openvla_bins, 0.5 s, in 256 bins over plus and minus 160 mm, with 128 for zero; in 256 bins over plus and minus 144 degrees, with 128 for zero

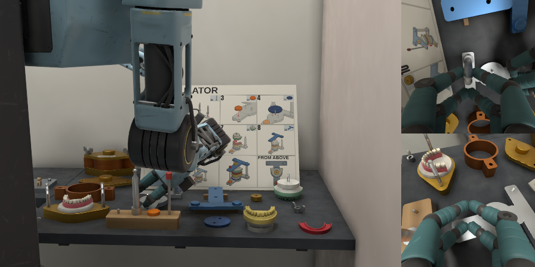R -131 144 1159, -69 61 40, 37 -18 91, 0, tips 19 -5 130, 19 8 131, -19 6 129, -19 -7 129. L -80 71 1252, 1 98 19, -20 19 -96, 8, tips 18 12 130, 19 -12 130, -19 -5 131, -19 5 131. Base. Camera 398, -1 -98 -19

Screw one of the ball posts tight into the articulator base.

128 128 128 128 128 128 0 128 128 128 128 128 128 128 128 128 128 128 128 139 126 137 129 177 137 1 128 128 128 128 128 128 128 128 128 128 128 128 128 128 128
